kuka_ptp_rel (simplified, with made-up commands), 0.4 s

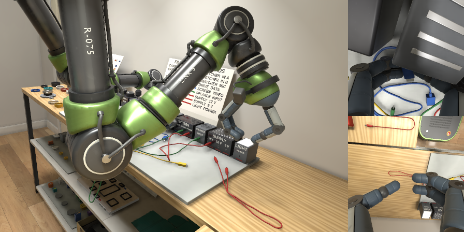R joints 16 -3 138 -38 -109 -137, 372 -370 231, 0 0 -100, -18 98 0, 20, tips 0 -19 130, 12 18 131, -12 18 131. L joints 2 22 66 39 -79 100, 618 167 12, 1 0 -100, 28 -96 0, 13, tips 0 20 128, 12 -10 130, -12 -11 130. Torso joints 727. Base. Camera -96 -604 447, 67 66 -33, 72 -69 7

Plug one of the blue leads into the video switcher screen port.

R: PTP_REL {A1 0.15, A2 -0.11, A3 0.11, A4 0.12, A5 0.08, A6 -0.05}
R: GRIP(20.3)
L: PTP_REL {A1 -0.04, A2 -0.37, A3 3.23, A4 -0.35, A5 -2.16, A6 1.83}
L: GRIP(0.0)
